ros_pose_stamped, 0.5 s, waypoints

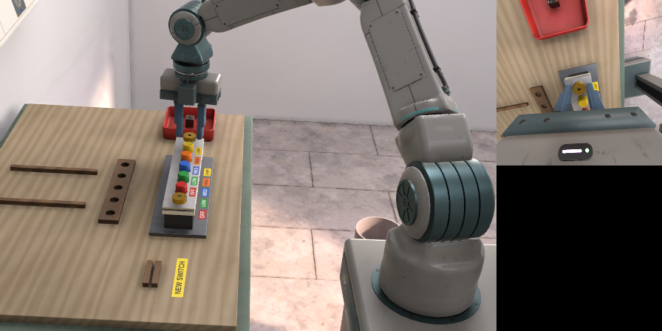R 446 -427 965, 0 0 -100, -99 15 0, 30. Base. Camera 378 915 1661, -3 -87 -50, -100 1 5
pose: {position: {x: 0.4465, y: -0.4267, z: 0.9647}, orientation: {x: -0.652, y: 0.759, z: -0.001, w: 0.000}}
gripper: {position: 0.0300}
base: {forward: 0.0000, left: 0.0000, turn_left: 0.000}

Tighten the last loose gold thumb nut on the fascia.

pose: {position: {x: 0.4469, y: -0.4268, z: 0.9587}, orientation: {x: -0.955, y: 0.295, z: 0.000, w: 0.001}}
gripper: {position: 0.0000}
